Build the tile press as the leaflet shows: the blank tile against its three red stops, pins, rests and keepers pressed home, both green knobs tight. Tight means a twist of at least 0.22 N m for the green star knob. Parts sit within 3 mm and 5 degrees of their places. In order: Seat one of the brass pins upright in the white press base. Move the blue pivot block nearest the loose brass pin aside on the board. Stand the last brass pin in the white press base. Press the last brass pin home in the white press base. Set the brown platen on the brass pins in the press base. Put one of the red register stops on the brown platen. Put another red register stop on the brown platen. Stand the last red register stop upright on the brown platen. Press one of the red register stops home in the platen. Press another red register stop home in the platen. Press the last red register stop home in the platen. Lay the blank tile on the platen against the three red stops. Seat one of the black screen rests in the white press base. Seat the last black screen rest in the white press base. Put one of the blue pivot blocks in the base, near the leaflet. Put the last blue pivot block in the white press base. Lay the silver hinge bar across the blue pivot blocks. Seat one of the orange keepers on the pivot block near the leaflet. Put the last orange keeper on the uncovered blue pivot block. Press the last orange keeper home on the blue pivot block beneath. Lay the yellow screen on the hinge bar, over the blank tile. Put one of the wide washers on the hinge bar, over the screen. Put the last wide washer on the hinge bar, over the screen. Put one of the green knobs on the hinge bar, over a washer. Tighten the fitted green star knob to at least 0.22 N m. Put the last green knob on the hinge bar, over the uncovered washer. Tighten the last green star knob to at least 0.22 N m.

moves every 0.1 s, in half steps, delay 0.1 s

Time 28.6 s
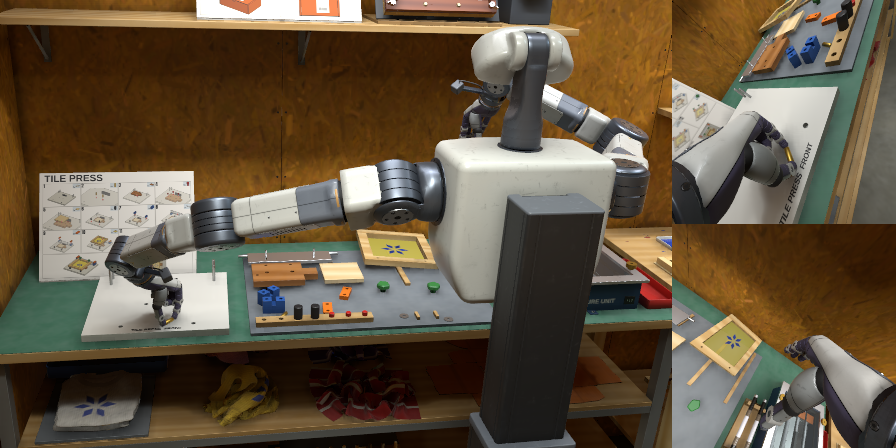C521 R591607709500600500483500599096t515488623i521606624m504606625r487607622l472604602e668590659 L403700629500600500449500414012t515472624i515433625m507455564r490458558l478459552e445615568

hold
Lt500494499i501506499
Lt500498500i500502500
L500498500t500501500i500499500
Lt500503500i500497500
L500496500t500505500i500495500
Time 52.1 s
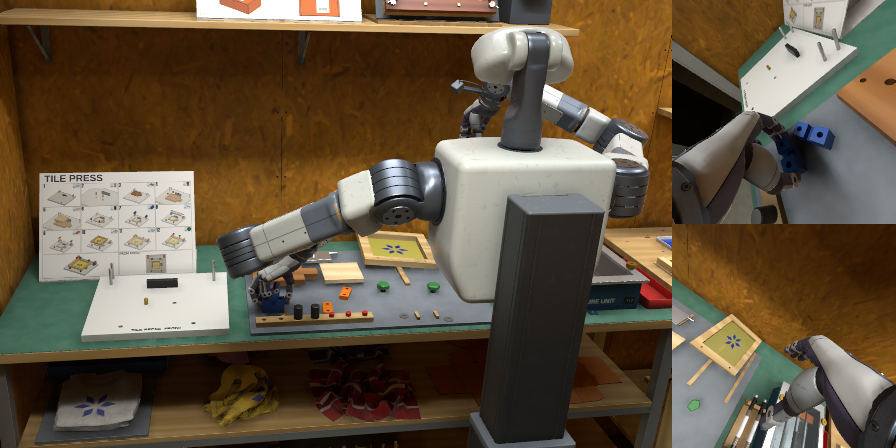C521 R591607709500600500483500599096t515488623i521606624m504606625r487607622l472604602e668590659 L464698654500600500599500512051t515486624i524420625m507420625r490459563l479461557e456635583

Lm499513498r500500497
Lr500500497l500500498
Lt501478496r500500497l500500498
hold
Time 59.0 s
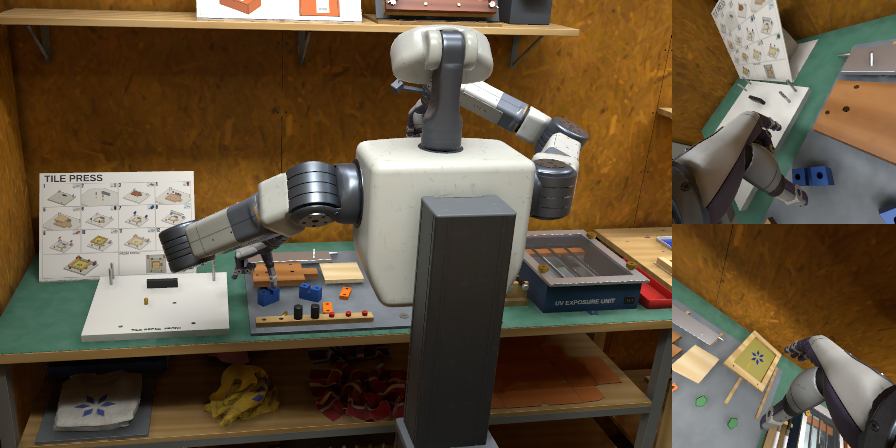C521 R553607703501600500483500599096t515488623i521606624m504606625r487607622l472604602e631590653 L450691667501600500592500461071t515512623i516394624m506456574r490460566l479461559e425636590

L507496501
hold
hold
hold
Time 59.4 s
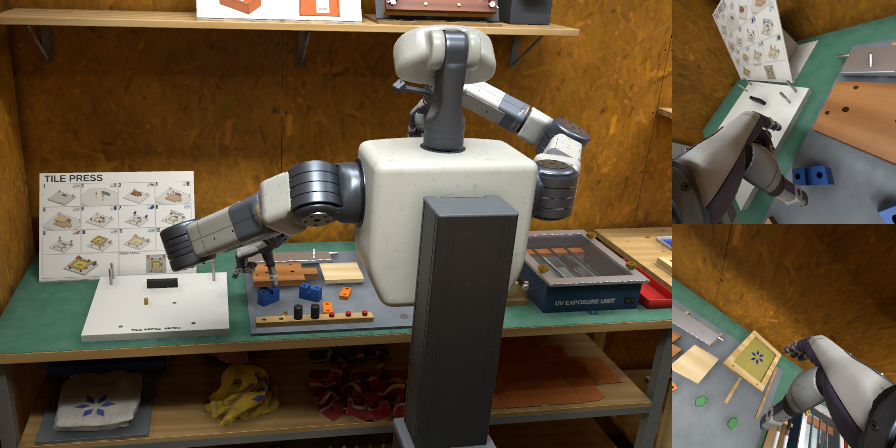C521 R555607703500600500483500599096t515488623i521606624m504606625r487607622l472604602e631590653 L451691667500600500592500461071t515512623i516394624m506456574r490460566l479461559e425636590

hold
hold
hold
hold
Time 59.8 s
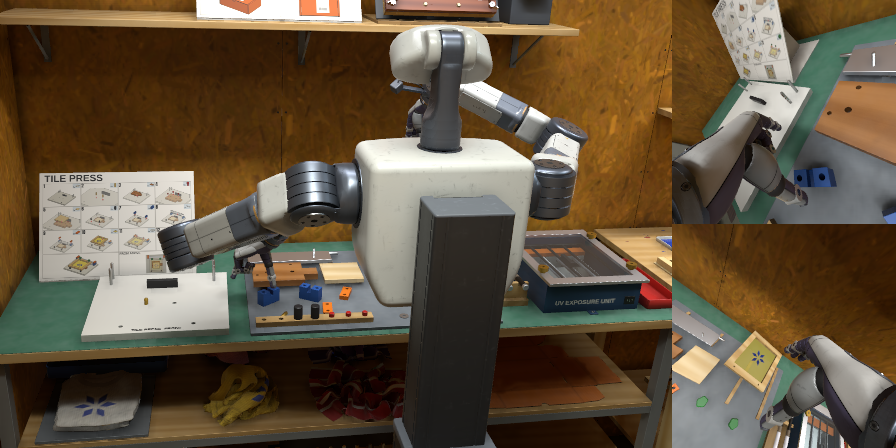C521 R553607703500600500483500599096t515488623i521606624m504606625r487607622l472604602e631590653 L450691667500600500592500461071t515512623i516394624m506456574r490460566l479461559e425635590

hold
hold
hold
hold
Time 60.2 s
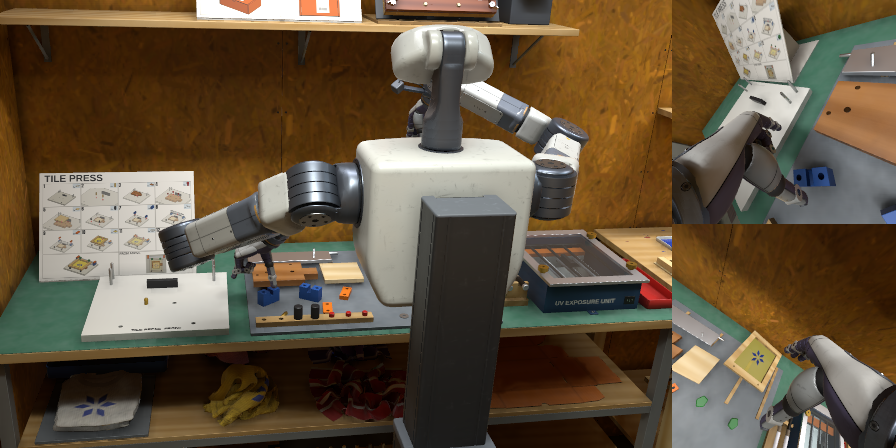C521 R554607703500600500483500599096t515488623i521606624m504606625r487607622l472604602e631590653 L450691667500600500592500461071t515512623i516394624m506456574r490460566l479461559e425635590

hold
hold
hold
hold
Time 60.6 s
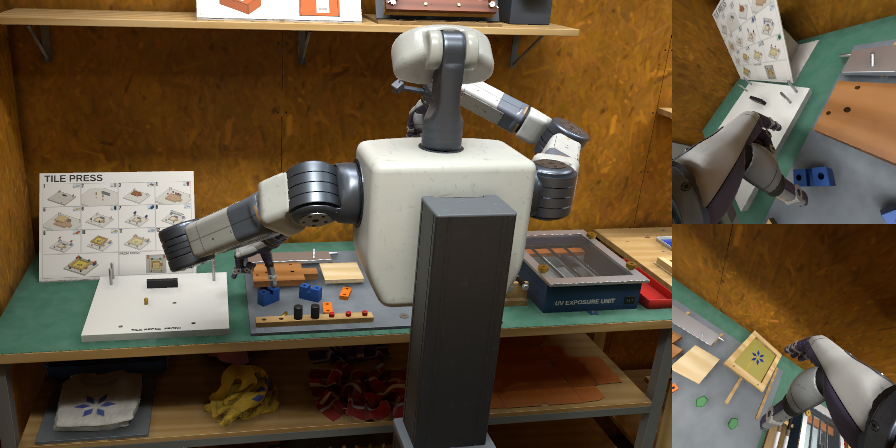C521 R554607703500600500483500599096t515488623i521606624m504606625r487607622l472604602e631590653 L450691667500600500592500461071t515512623i516394624m506456574r490460566l479461559e425635590

hold
hold
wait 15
L503500496502508499500t500485502i499514502
L504498495502518499500t500483499i499517500
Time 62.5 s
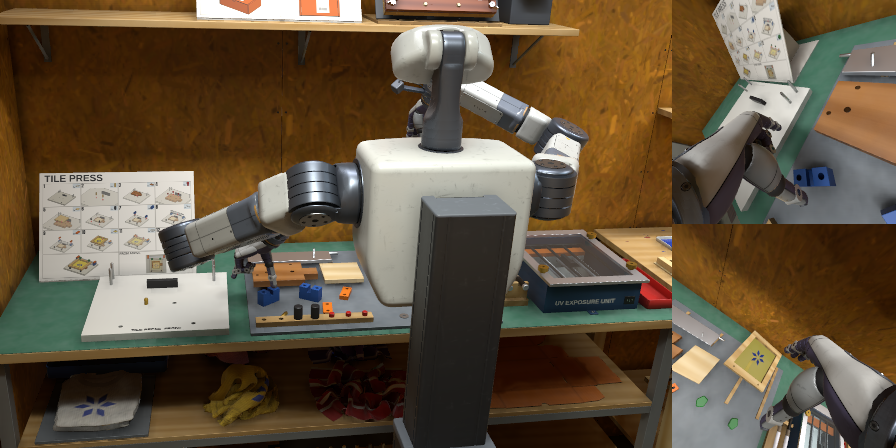C521 R554607703500600500483500599096t515488623i521606624m504606625r487607622l472604602e631590653 L450691667500600500592500461071t515512623i516395624m506456574r490460566l479461559e425635590

L507498492504530498500t500484497i500515497
L509498491505536497500t500489490i500511487
L510500488506542494500t501489484i501511483
L511500490506542494500t501490487i501510487
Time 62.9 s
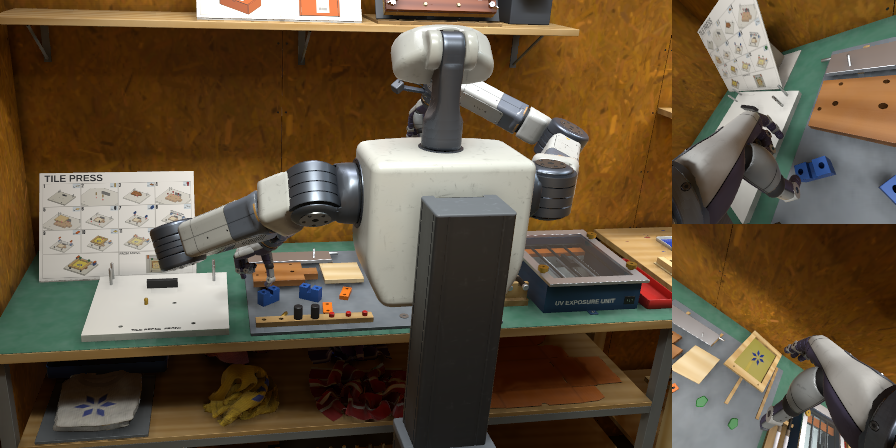C521 R554607703500600500483500599096t515488623i521606624m504606625r487607622l472604602e631590653 L452690666502600502582500443039t515491618i515417617m506456574r490460566l479461559e421634585

L511500490504542495500t501488491i501510494
L511500490504542495500t501489497i501510499
L511500490504542495500t501487499i501512500
L510502488503542494500t501492500i501505500
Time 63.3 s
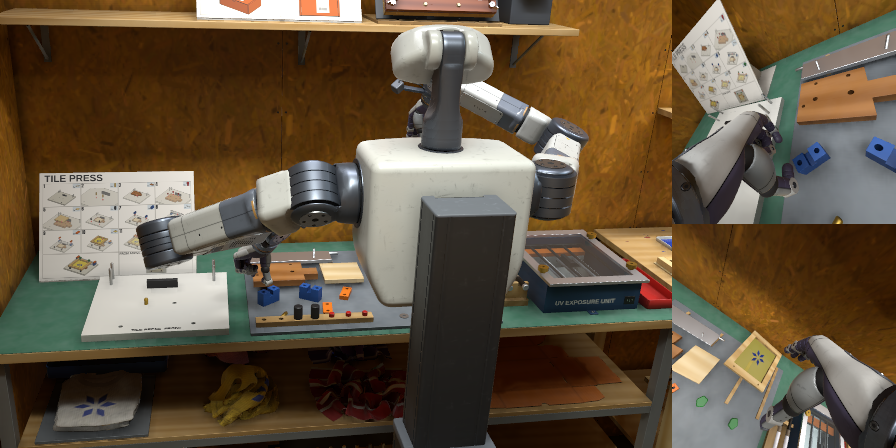C521 R554607703500600500483500599096t515488623i521606624m504606625r487607622l472604602e631590653 L454691664506600504563500422018t517477606i517430608m506456574r490460566l479461559e416630578

L512502489503542494500i501505500e480470470
L511502490503540494500t500498500e482470474
L511500490503540494500t499506499i500503499e482470475
L509502491503542492500t500500498i501507497m500500498r500500498l500499499
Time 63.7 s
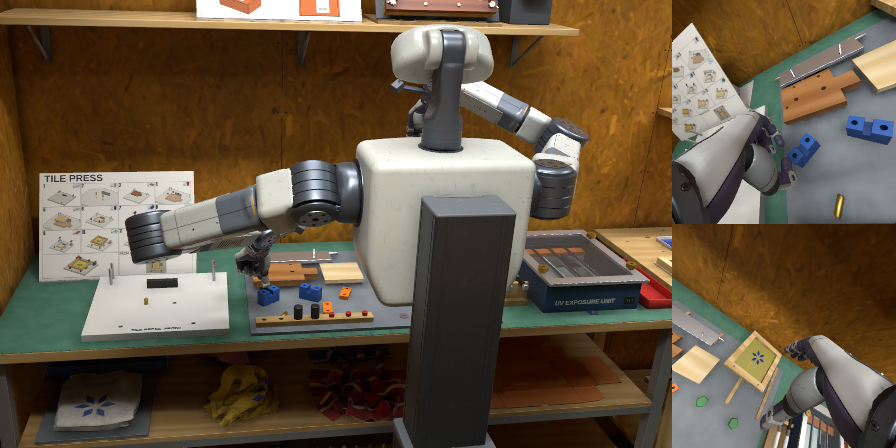C521 R554607703500600500483500599096t515488623i521606624m504606625r487607622l472604602e631590653 L456691662511599504539500408008t517470607i518436608m506456574r490460566l479461559e413624572

L509502491503542492500t500501500i500501500m500501500r500501500l500500501
L509502491501542493500t501494499i501504499m500500499r500500499l500500499
L509502491501542493500t500497501i499497502m500500502r500500501l500500501
L511504492501542493500t500498499i500501499m500499500l501500500
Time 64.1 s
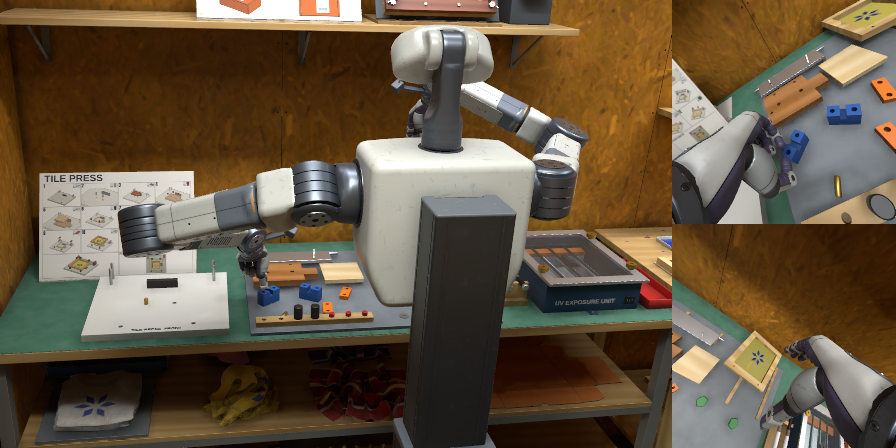C521 R554607703500600500483500599096t515488623i521606624m504606625r487607622l472604602e631590653 L458691660516599501512499401006t517470606i519440607m506457573r490460565l478461559e410619568

L510504493501542493500t500500501i499497501m500500501
L511504492499542494500
L509504491499542494500
L511504492498542492500
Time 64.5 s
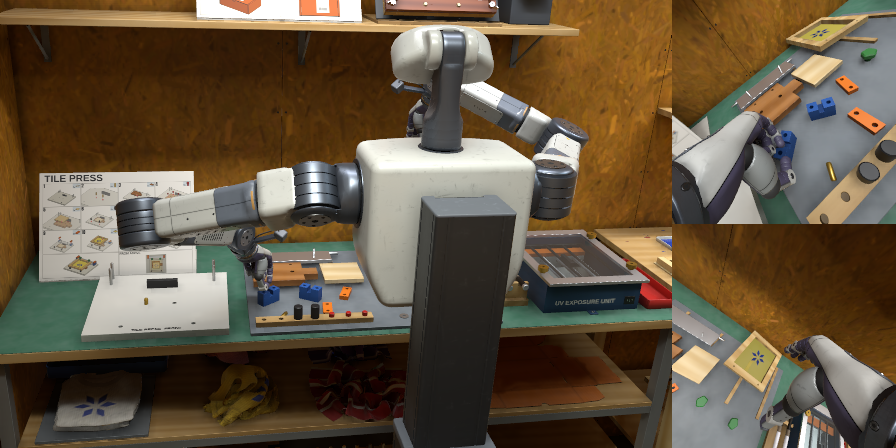C521 R554607703500600500483500599096t515488623i521606624m504606625r487607622l472604602e631590653 L461692658520598496484499401006t517469606i518438608m506456574r490460566l479461559e409616568

L510502493498542492500
L511504492499542494500
L511504492497542495500
L513504491496542493500
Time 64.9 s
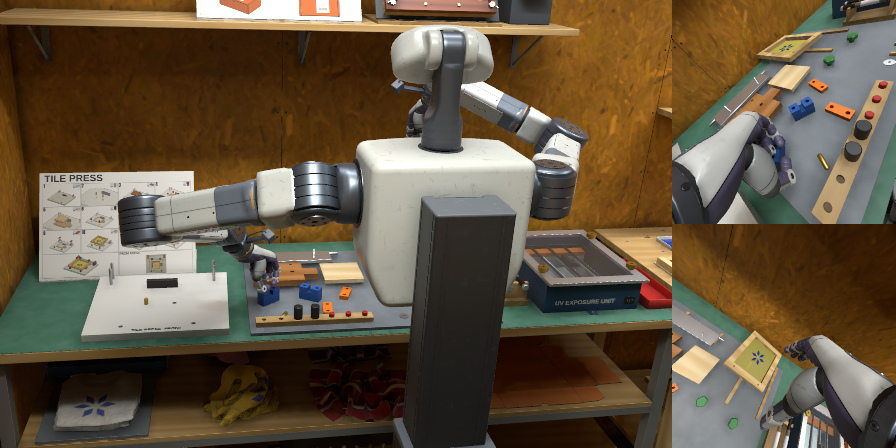C521 R554607703500600500483500599096t515488623i521606624m504606625r487607622l472604602e631590653 L463693656522597489457500410007t517469607i518437608m506457574r490460566l479461559e409616570

L512504493496544493500
L512506493496544493500
L512504493495542496500
L511504492495542496500
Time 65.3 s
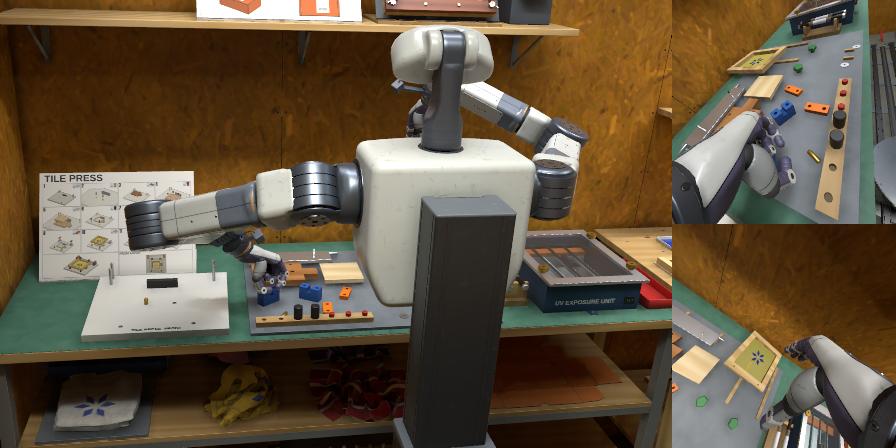C521 R554607703500600500483500599096t515488623i521606624m504606625r487607622l472604602e631590653 L465694654522595480434500425007t517469607i518437608m506457574r490460566l479461559e411619575

L511504492495542496500
L511506492495542496500e519512544
L512506493495542498500
L512508493495542498500
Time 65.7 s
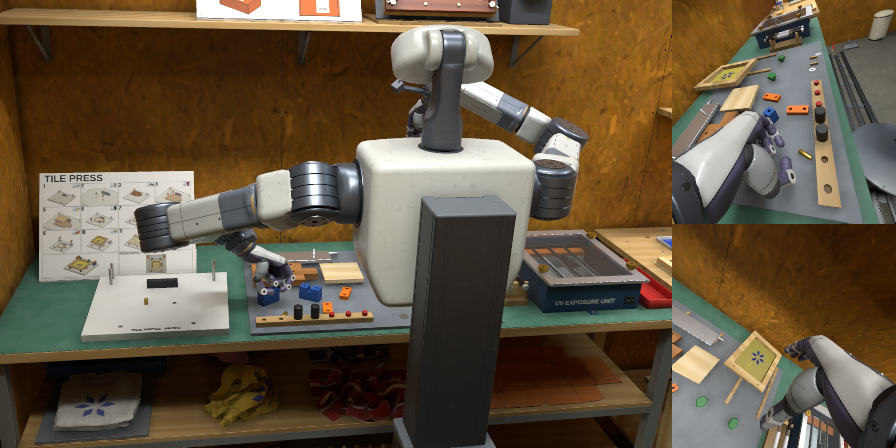C521 R554607703500600500483500599096t515488623i521606624m504606625r487607622l472604602e631590653 L467694652518594472415500447007t517469607i518437608m506457574r490460566l479461559e415623581

L512508493494542497500
L512508493494542497500
L512508493493542499500
L512508493493542499500
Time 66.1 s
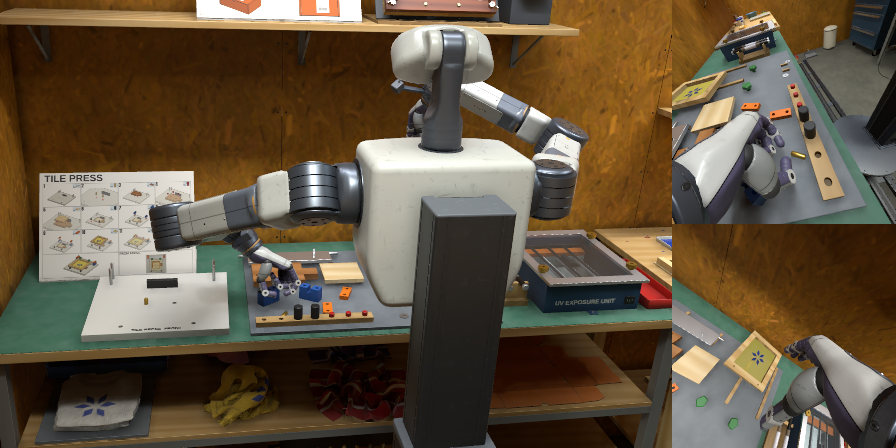C521 R554607703500600500483500599096t515488623i521606624m504606625r487607622l472604602e631590653 L469696651511593464404500472007t517469607i518437608m506457574r490460566l479461559e419625590

L512508493493542499500
L512508493493542499500
L512510493494542501500
L512512493494542501500
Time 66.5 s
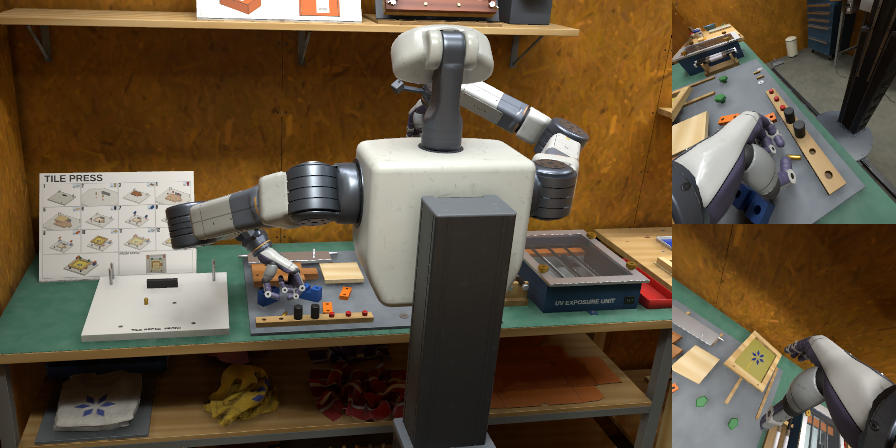C521 R554607703500600500483500599096t515488623i521606624m504606625r487607622l472604602e631590653 L471697649500591458400500500007t517469607i518437608m506457574r490460566l479461559e426628599

L511512494494540501500
L509510495494538501500e536500542
L507508496495532503500
L505506497496524502500
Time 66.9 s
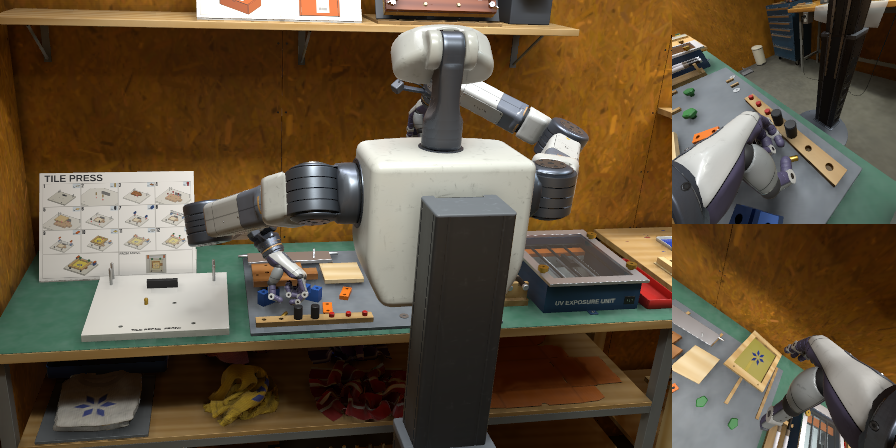C521 R554607703500600500483500599096t515488623i521606624m504606625r487607622l472604602e631590653 L473699648488589456404500526007t517469607i518437608m506457574r490460566l479461559e433629607

hold
L501502497
hold
hold
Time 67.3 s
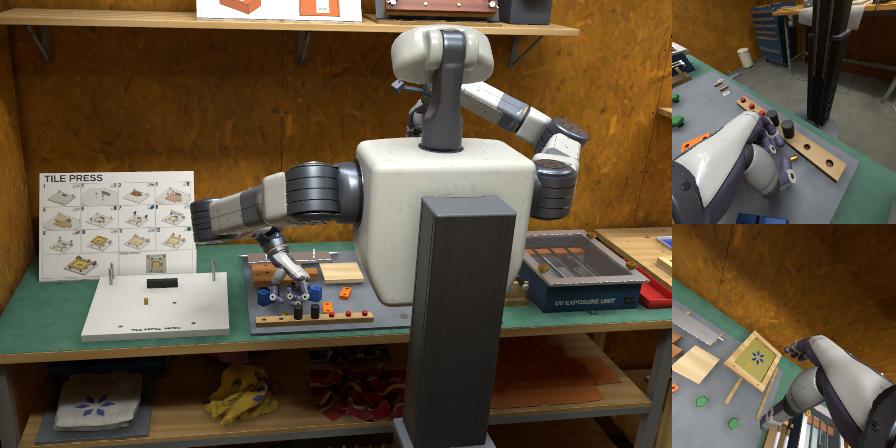C521 R554607703500600500483500599096t515488623i521606624m504606625r487607622l472604602e631590653 L473700648484588456406500534007t517469607i518437608m506457574r490460566l479461559e436629610

hold
L498512501498504501500t500502500i500498500
L494524501498506501500
L494530501t500502500
L495526503500502500500
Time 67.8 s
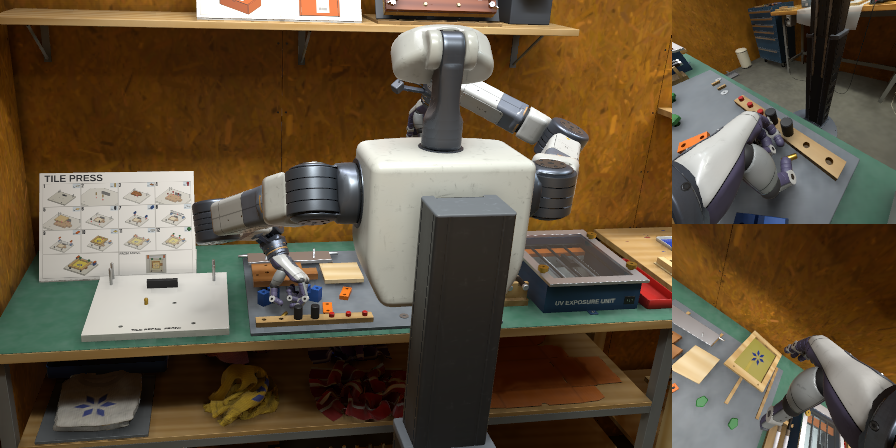C521 R554607703500600500483500599096t515488623i521606624m504606625r487607622l472604602e631590653 L472702648483588456407500536009t517470607i518436608m506457574r490460566l479461559e437630611

L498522501
L500520500
L500514500
hold
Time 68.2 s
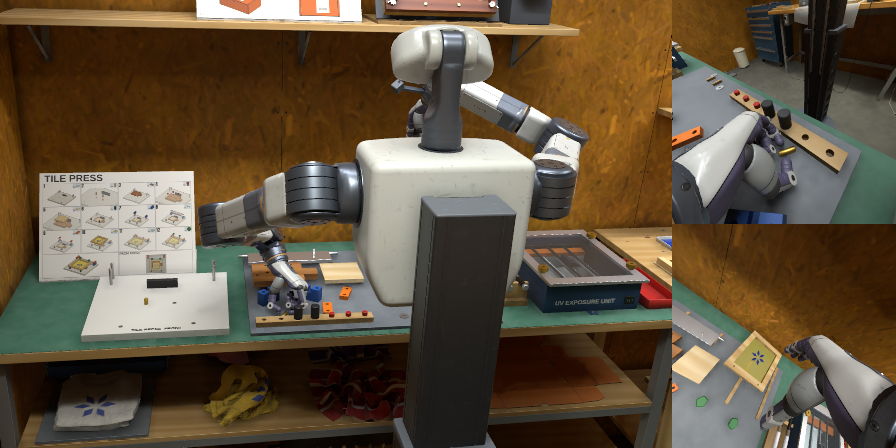C521 R554607703500600500483500599096t515488623i521606624m504606625r487607622l472604602e631590653 L472707648483588456407500537010t517471607i518435608m506457574r490460566l479461559e440632611

hold
Lt499495500i500505500
hold
hold
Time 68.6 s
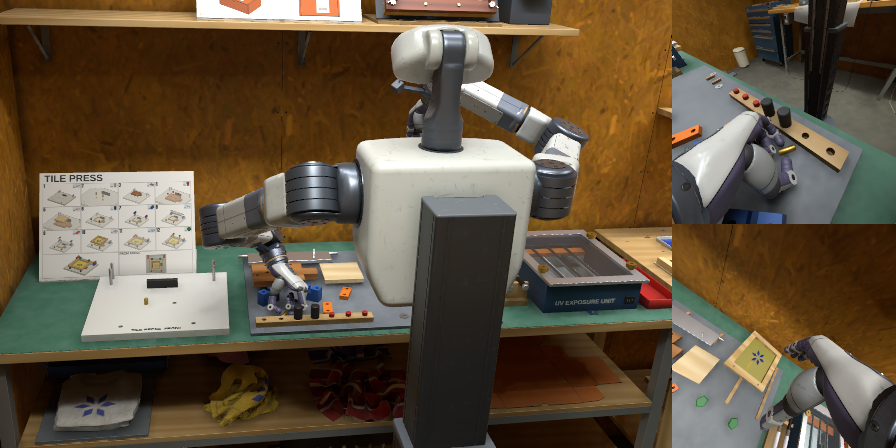C521 R554607703500600500483500599096t515488623i521606624m504606625r487607622l472604602e631590653 L472707648483588456407500537007t518469606i518437608m506457574r490460566l479461559e440633611

Lt500498500i501505500
Li501505500
Lt500498500i501505500
Lt499497500i500505500
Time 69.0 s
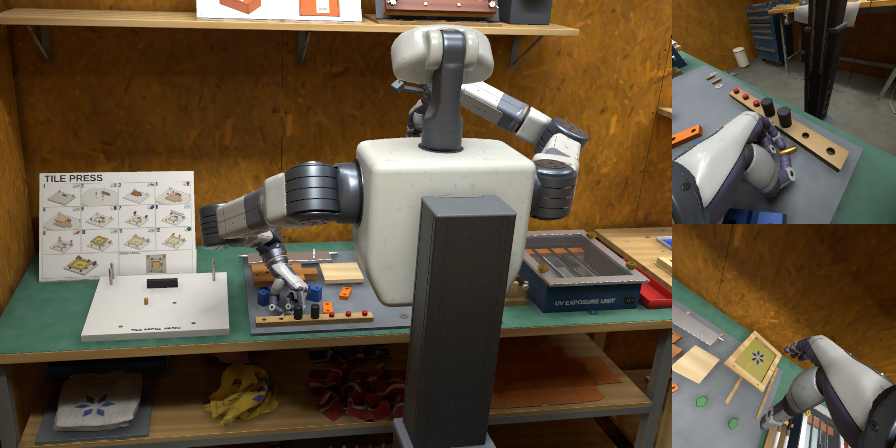C521 R554607703500600500483500599096t515488623i521606624m504606625r487607622l472604602e631590653 L472707648483588456407500537001t518466606i519443608m506457574r490460566l479461559e440633611

Lt500501500i500501500
Lt500498498i500503498m500500499r500500499l500500499
Lt501495497i501505496m500500497r500500497l500500497
hold
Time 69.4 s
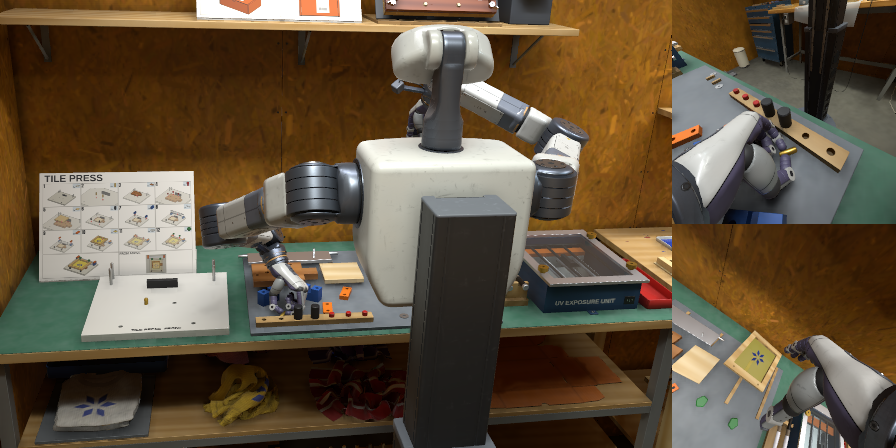C521 R554607703500600500483500599096t515488623i521606624m504606625r487607622l472604602e631590653 L472707648483588456407500537000t518466606i519445608m506457573r490460565l479461559e440633611

Lt500496499i500504499m500500497r500500497
Lt500497499i500503499m500500497r500500497l501499498
Lm500500497l501499498
Lm500500497r500500497l500499498
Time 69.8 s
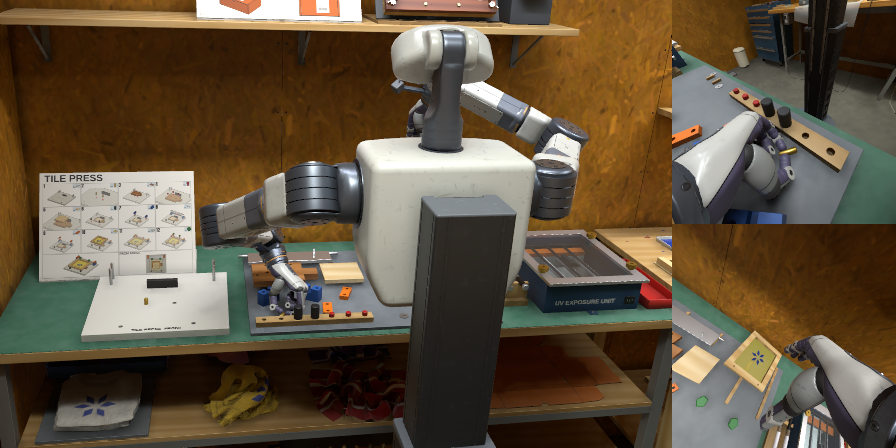C521 R554607703500600500483500599096t515488623i521606624m504606625r487607622l472604602e631590653 L472707648483588456407500537000t518465606i519445608m506456569r490460561l479460556e440633611

Lm500500497r500499498l500499498
L500494500
L500484500m500499498r500499499
L492474502505498502500
L478470505515492503500
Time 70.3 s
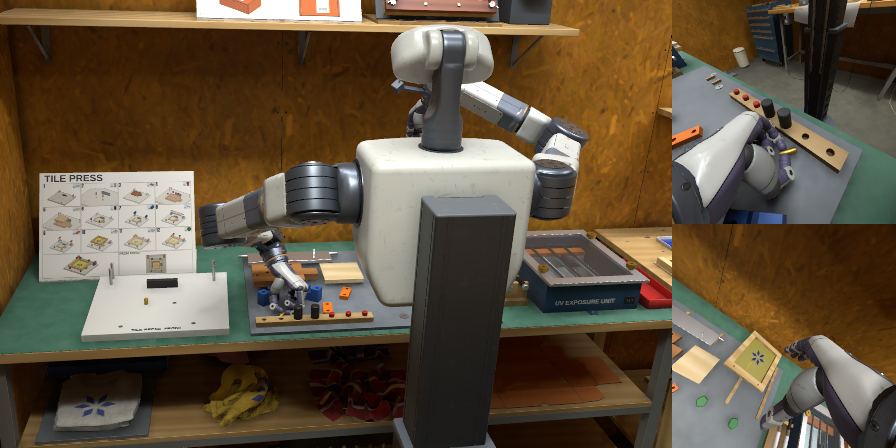C521 R554607703500600500483500599096t515488623i521606624m504606625r487607622l472604602e631590653 L472706648483588456407500537000t518465606i519445608m507456566r490459559l479459553e440632611

L463470508523484506500
L453470509530480509500
L448472509532478510500
L445476511534478509500e439464440
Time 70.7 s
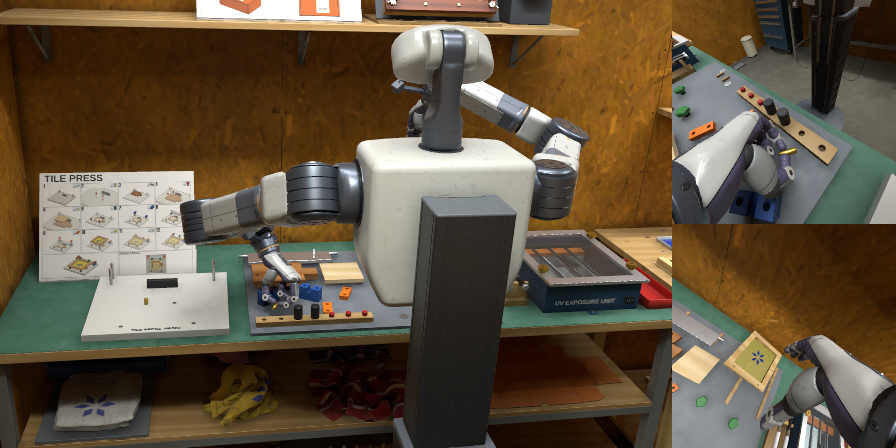C521 R554607703500600500483500599096t515488623i521606624m504606625r487607622l472604602e631590653 L466701650482593467404492528000t518465606i519445608m507455565r490459559l479459553e430627604

L444480509533478507500e445466439
L444484509534478509500e451468438
L444488509534476509500
L443490508534478509500
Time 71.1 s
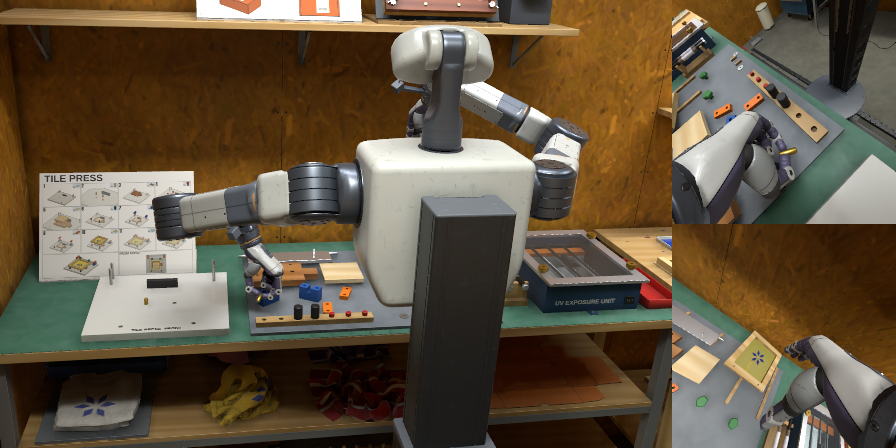C521 R554607703500600500483500599096t515488623i521606624m504606625r487607622l472604602e631590653 L455697653480597486402481510000t518465606i519445608m507455565r490459559l479459553e419621592

L443490508534478509500
L443490508534478509500
L445494507534478509500
L446496506534478509500
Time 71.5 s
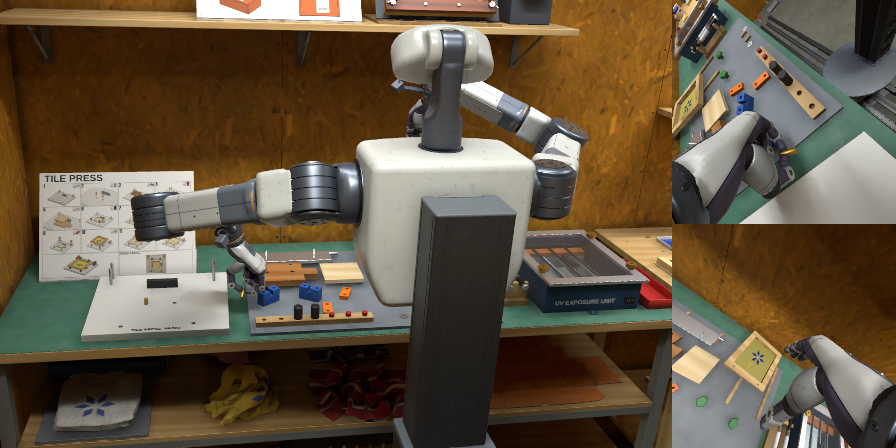C521 R554607703500600500483500599096t515488623i521606624m504606625r487607622l472604602e631590653 L444695655475597504404475491000t518465606i519445608m507455565r490459559l479459553e412617580

L448496505534478509500
L447496503534478509500
L447498503534478509500
L449500502534478509500
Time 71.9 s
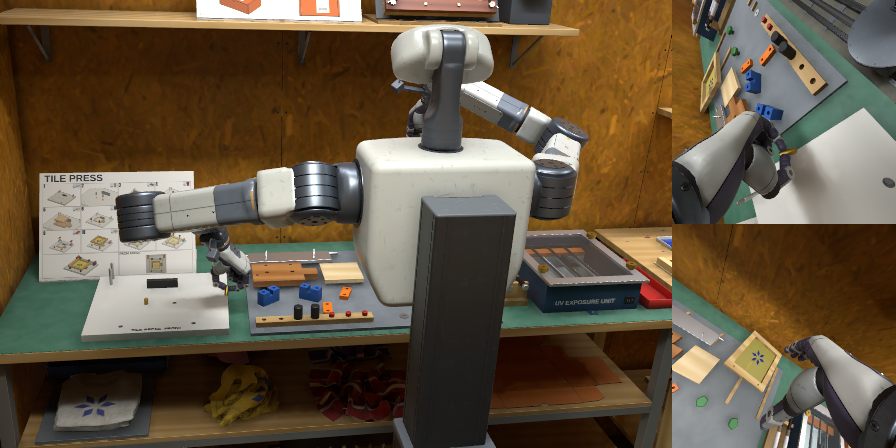C521 R554607703500600500483500599096t515488623i521606624m504606625r487607622l472604602e631590653 L433694657467592522408474471000t518465606i519445608m507455565r490459559l479459553e408613569

L449500502534478509500
L448502500534478509500
L452504498532478510500
L454504499532478510500
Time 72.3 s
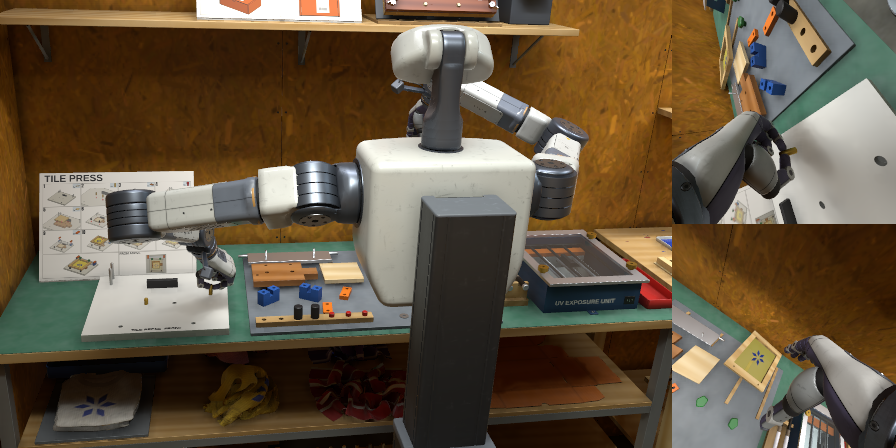C521 R554607703500600500483500599096t515488623i521606624m504606625r487607622l472604602e631590653 L423693658457583536416477452000t518465606i519445608m507455565r490459559l479459553e407610560

L457504500531480508500
L462504500531482508500
L461506498530482509500
L462508500530482509500r499499499
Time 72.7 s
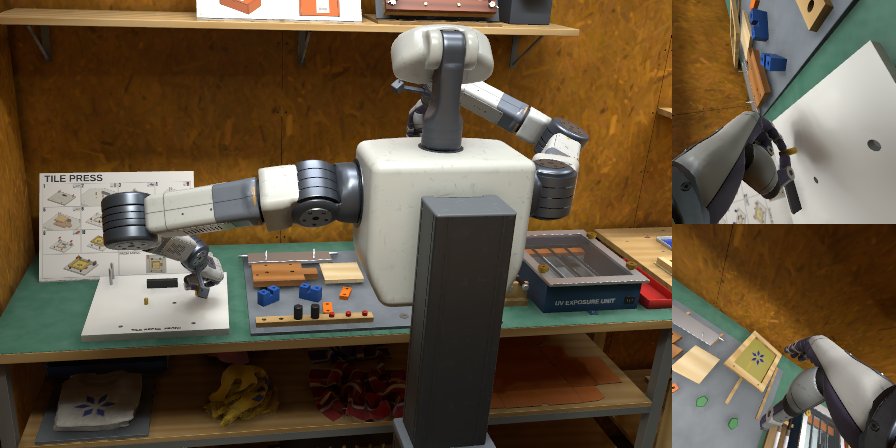C521 R554607703500600500483500599096t515488623i521606624m504606625r487607622l472604602e631590653 L414694658447572546424484436000t518465606i519445608m507455565r490459559l479459553e407610554

L462508500530480509500l500500499
L462512500530480509500t501496498m500500499
L458514497531480508500t501495498i501504498r500499498l500499499
L460514496530482509500i501505498m500500498l500499499
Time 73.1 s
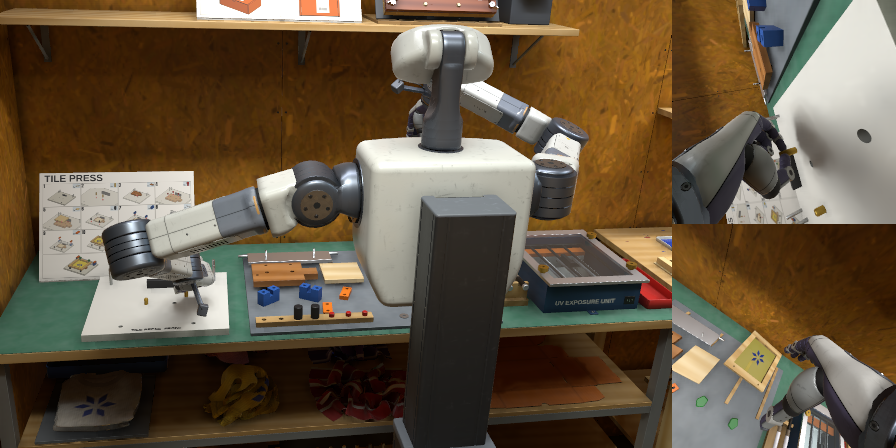C521 R554607703500600500483500599096t515488623i521606624m504606625r487607622l472604602e631590653 L407695658438559551433494426000t518465606i519445608m507455565r490458558l478459553e411623546

L466514495523484508500t501494497i501506497
L479508495514488506500t501493497l500500499
Lt501495498i501504498r500499499
Lt500497499i500503499
